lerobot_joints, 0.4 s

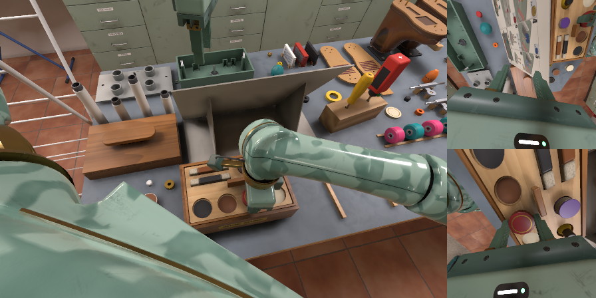R joints 77 0 -97 103 103 -106 16, 306 71 93, 0 0 -100, 84 54 0, 50. L joints 133 53 -124 105 141 -99 4, 457 295 306, -1 0 -100, -94 -34 1, 52. Torso joints 352. Base. Head 32 57. Camera 120 36 574, 46 28 -84, 52 -85 0
{"right_j1.pos": 76.7, "right_j2.pos": 0.2, "right_j3.pos": -97.3, "right_j4.pos": 103.2, "right_j5.pos": 102.7, "right_j6.pos": -106.0, "right_j7.pos": 15.7, "right_grip.pos": 46, "left_j1.pos": 133.2, "left_j2.pos": 52.7, "left_j3.pos": -123.7, "left_j4.pos": 104.6, "left_j5.pos": 141.3, "left_j6.pos": -99.3, "left_j7.pos": 4.5, "left_grip.pos": 47, "t1.pos": 351.6, "forward.pos": 0.0, "left.pos": 0.0, "turn_left.pos": 0.0, "pan.pos": 31.5, "tilt.pos": 57.3}

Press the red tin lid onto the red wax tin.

{"right_j1.pos": 77.1, "right_j2.pos": 0.2, "right_j3.pos": -97.4, "right_j4.pos": 103.3, "right_j5.pos": 103.5, "right_j6.pos": -106.0, "right_j7.pos": 15.8, "right_grip.pos": 59, "left_j1.pos": 133.4, "left_j2.pos": 52.7, "left_j3.pos": -123.7, "left_j4.pos": 104.7, "left_j5.pos": 141.4, "left_j6.pos": -99.4, "left_j7.pos": 4.6, "left_grip.pos": 47, "t1.pos": 351.2, "forward.pos": 0.0, "left.pos": 0.0, "turn_left.pos": 0.0, "pan.pos": 31.5, "tilt.pos": 57.3}
